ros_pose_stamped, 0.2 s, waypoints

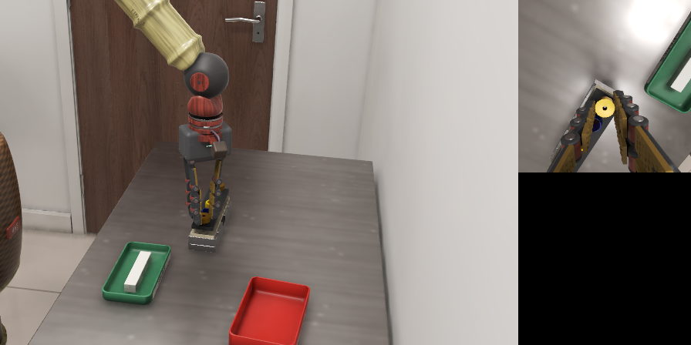R 645 -89 90, 0 0 -100, -87 -49 0, 24. Camera 821 -1220 747, -6 89 -45, 99 9 5
pose: {position: {x: 0.6453, y: -0.0887, z: 0.0905}, orientation: {x: 0.865, y: -0.503, z: 0.002, w: 0.000}}
gripper: {position: 0.0243}

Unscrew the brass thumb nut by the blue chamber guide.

pose: {position: {x: 0.6454, y: -0.0882, z: 0.0908}, orientation: {x: 0.964, y: -0.266, z: 0.005, w: 0.002}}
gripper: {position: 0.0206}
